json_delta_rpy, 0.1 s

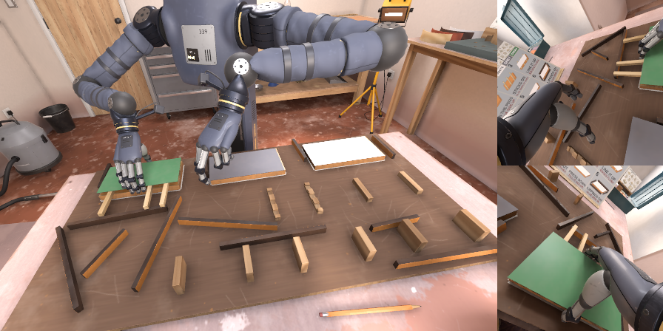R 463 -43 36, 0 3 -100, 83 55 1, 96, tips 15 -21 118, 21 115 118, 4 113 121, -12 113 119, -28 107 100. L 460 232 143, 0 0 -100, -98 19 0, 81, tips 15 2 124, 23 -92 126, 6 -95 125, -10 -40 66, -21 -39 60. Base. Camera 808 489 482, -70 -35 -63, -40 91 -6

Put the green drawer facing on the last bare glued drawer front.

{"right": {"position": {"x": 0.3, "y": -0.2, "z": -1.0}, "rotation": {"roll": -0.4, "pitch": -0.2, "yaw": -0.4}, "thumb": {"thumb_x": 0.5, "thumb_y": -1.2, "thumb_z": -0.4}, "index": {"index_x": 0.0, "index_y": 1.1, "index_z": -0.7}, "middle": {"middle_x": 0.0, "middle_y": 1.0, "middle_z": -0.9}, "ring": {"ring_x": 0.0, "ring_y": 1.6, "ring_z": -1.2}, "little": {"little_x": 0.0, "little_y": 1.3, "little_z": -0.9}}, "left": {"position": {"x": 8.5, "y": -16.0, "z": -1.1}, "rotation": {"roll": 0.0, "pitch": 0.1, "yaw": -2.6}, "grip": 0.70, "index": {"index_x": -0.1, "index_y": 4.6, "index_z": -0.4}, "middle": {"middle_x": 0.0, "middle_y": 4.0, "middle_z": 0.0}}}
